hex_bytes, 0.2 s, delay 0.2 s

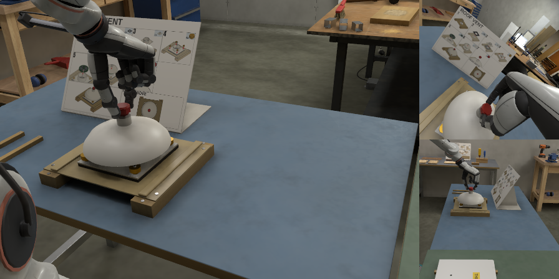R -204 362 855, 1 100 0, 42 0 91, 16, tips 21 40 176, 22 90 178, 10 64 99, -14 58 88, -31 58 80. Base. Camera 526, -2 47 88, 100 4 0

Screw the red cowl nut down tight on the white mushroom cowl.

800800800800800800DFF7478438008C37CE800800800800800800800800800800800800800
